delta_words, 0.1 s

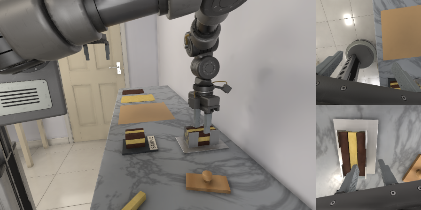R 147 264 560, 0 100 0, 40 0 -92, 44. L -329 29 972, 0 100 0, 98 0 -19, 110. Base. Camera 352, -1 30 95, 100 3 0

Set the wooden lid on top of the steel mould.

R left 5 up 3 near 28 ccw 9 L right 0 B500500500
